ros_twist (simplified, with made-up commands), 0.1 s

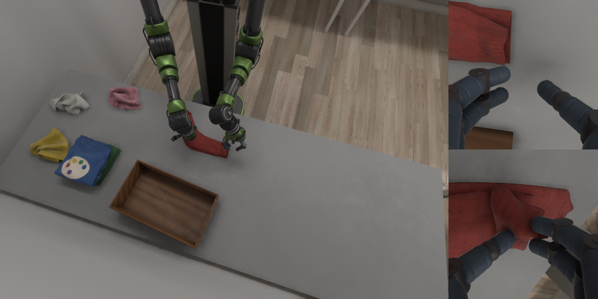R 449 -18 838, -47 -31 -83, -53 -64 55, 14, tips 0 -17 145, 12 17 146, -12 12 146. L 514 241 882, 18 -1 -98, 4 100 0, 26, tips 0 22 146, 12 -21 147, -12 -21 147. Base. Camera 870 273 1835, -33 -7 -94, -23 97 1

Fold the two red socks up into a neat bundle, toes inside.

right_twist: {linear: {x: 0.001, y: 0.006, z: 0.051}, angular: {x: 0.06, y: -0.06, z: 0.00}}
right_gripper: {position: 0.014}
right_thumb: {thumb_x: 0.000, thumb_y: 0.000, thumb_z: 0.000}
right_index: {index_x: 0.000, index_y: 0.000, index_z: 0.000}
right_middle: {middle_x: 0.000, middle_y: 0.000, middle_z: 0.000}
left_twist: {linear: {x: 0.000, y: 0.000, z: 0.000}, angular: {x: 0.00, y: 0.00, z: 0.00}}
left_gripper: {position: 0.026}
left_thumb: {thumb_x: 0.000, thumb_y: 0.000, thumb_z: 0.000}
left_index: {index_x: 0.000, index_y: 0.000, index_z: 0.000}
left_middle: {middle_x: 0.000, middle_y: 0.000, middle_z: 0.000}
cmd_vel: {linear: {x: 0.000, y: 0.000}, angular: {z: 0.00}}
